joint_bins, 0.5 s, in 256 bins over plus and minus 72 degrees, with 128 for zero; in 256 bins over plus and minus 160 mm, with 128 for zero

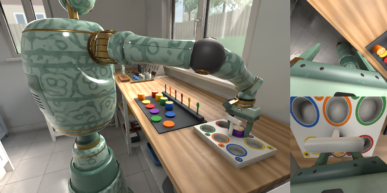R joints 81 80 -103 69 119 -74 27, 383 -626 41, 1 0 -100, 32 95 0, 60. L joints 77 52 -66 104 126 -126 93, 469 279 187, 0 0 -100, 0 -100 0, 110. Torso joints 372. Base. Camera -270 -686 419, 69 63 -36, 66 -75 -4

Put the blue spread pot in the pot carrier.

138 135 135 138 128 108 140 139 128 128 128 128 128 128 128 255 128 128 128 128
